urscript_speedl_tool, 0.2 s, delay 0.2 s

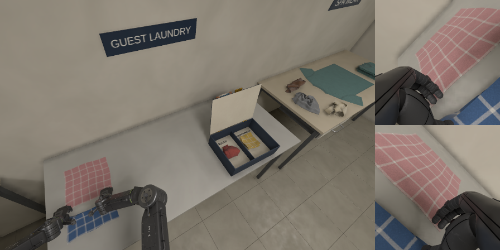R -423 1076 312, -1 100 3, -50 -3 87, 34, tips 13 16 104, 18 62 105, 4 62 106, -10 63 102, -23 64 92. L -599 1075 218, -2 100 3, 44 4 -90, 34, tips 13 -16 104, 18 -63 106, 3 -62 105, -10 -63 102, -23 -64 91. Base. Camera 1116, 4 77 64, 100 -5 0

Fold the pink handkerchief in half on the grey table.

speedl(in_tool([-0.001, 0.036, -0.073, -0.06, 0.00, 0.00]), a=5) # right
rq_move(103) # right
set_thumb([0.000, -0.013, 0.000]) # right
set_index([0.000, 0.011, 0.000]) # right
set_middle([0.000, 0.010, 0.000]) # right
set_ring([0.000, 0.013, 0.000]) # right
set_little([0.000, 0.006, 0.000]) # right
speedl(in_tool([-0.002, -0.036, -0.076, 0.04, 0.00, 0.00]), a=5) # left
rq_move(102) # left
set_thumb([0.000, 0.013, 0.000]) # left
set_index([0.000, -0.012, 0.000]) # left
set_middle([0.000, -0.011, 0.000]) # left
set_ring([0.000, -0.012, 0.000]) # left
set_little([0.000, -0.007, 0.000]) # left
set_base([0.000, 0.000, 0.00])
